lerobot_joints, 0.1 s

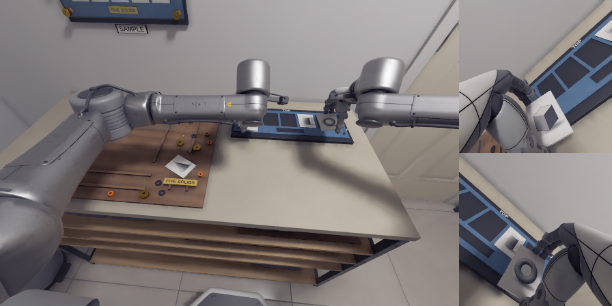R joints 80 70 -90 115 48 -60 74, 692 -279 92, 3 -11 -99, 100 4 2, 76, tips 11 5 134, 26 97 136, 7 97 135, -11 47 60. L joints 73 31 -70 105 41 -95 83, 673 11 82, 0 12 -99, -100 -2 0, 76, tips 11 -5 134, 26 -96 135, 7 -97 135, -11 -47 60. Torso joints 598. Base. Camera 134 7 514, 66 7 -75, 11 -99 0
{"right_j1.pos": 80.3, "right_j2.pos": 70.1, "right_j3.pos": -89.6, "right_j4.pos": 114.8, "right_j5.pos": 48.5, "right_j6.pos": -60.2, "right_j7.pos": 73.9, "right_grip.pos": 73, "right_thumb_x.pos": 11.1, "right_thumb_y.pos": 5.1, "right_thumb_z.pos": 134.1, "right_index_x.pos": 26.1, "right_index_y.pos": 97.0, "right_index_z.pos": 135.8, "right_middle_x.pos": 6.6, "right_middle_y.pos": 97.0, "right_middle_z.pos": 135.1, "right_ring_x.pos": -10.9, "right_ring_y.pos": 46.9, "right_ring_z.pos": 60.2, "left_j1.pos": 73.2, "left_j2.pos": 31.1, "left_j3.pos": -70.1, "left_j4.pos": 105.1, "left_j5.pos": 40.7, "left_j6.pos": -95.5, "left_j7.pos": 82.6, "left_grip.pos": 73, "left_thumb_x.pos": 11.1, "left_thumb_y.pos": -4.7, "left_thumb_z.pos": 133.6, "left_index_x.pos": 26.0, "left_index_y.pos": -96.3, "left_index_z.pos": 135.2, "left_middle_x.pos": 7.3, "left_middle_y.pos": -97.1, "left_middle_z.pos": 135.2, "left_ring_x.pos": -10.9, "left_ring_y.pos": -47.1, "left_ring_z.pos": 60.3, "t1.pos": 597.6, "forward.pos": 0.0, "left.pos": 0.0, "turn_left.pos": 0.0}

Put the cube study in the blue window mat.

{"right_j1.pos": 81.3, "right_j2.pos": 66.4, "right_j3.pos": -91.3, "right_j4.pos": 105.7, "right_j5.pos": 48.6, "right_j6.pos": -58.2, "right_j7.pos": 70.1, "right_grip.pos": 59, "right_thumb_x.pos": 10.1, "right_thumb_y.pos": 16.1, "right_thumb_z.pos": 134.1, "right_index_x.pos": 25.7, "right_index_y.pos": 92.0, "right_index_z.pos": 136.2, "right_middle_x.pos": 6.4, "right_middle_y.pos": 90.8, "right_middle_z.pos": 134.3, "right_ring_x.pos": -10.9, "right_ring_y.pos": 46.3, "right_ring_z.pos": 60.3, "left_j1.pos": 76.7, "left_j2.pos": 26.9, "left_j3.pos": -72.0, "left_j4.pos": 92.5, "left_j5.pos": 40.6, "left_j6.pos": -90.8, "left_j7.pos": 77.2, "left_grip.pos": 59, "left_thumb_x.pos": 9.1, "left_thumb_y.pos": -15.7, "left_thumb_z.pos": 133.0, "left_index_x.pos": 25.0, "left_index_y.pos": -90.8, "left_index_z.pos": 135.9, "left_middle_x.pos": 6.7, "left_middle_y.pos": -93.1, "left_middle_z.pos": 135.0, "left_ring_x.pos": -10.9, "left_ring_y.pos": -46.5, "left_ring_z.pos": 60.2, "t1.pos": 595.1, "forward.pos": -0.1, "left.pos": -0.1, "turn_left.pos": 0.0}
